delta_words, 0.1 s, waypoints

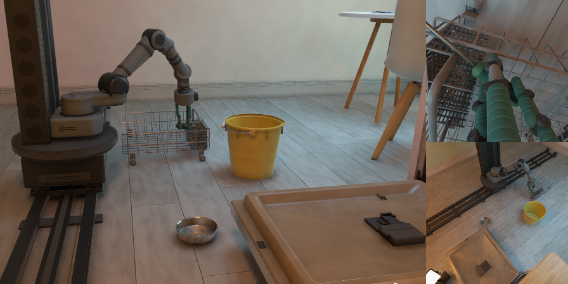R -134 627 2203, 4 98 19, -32 19 -93, 43. Base. Camera 808, 0 31 95, 100 -1 0

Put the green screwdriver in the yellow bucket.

R right 2 down 4 away 2 tipaway 1 tipleft 1 close 9 B500500500
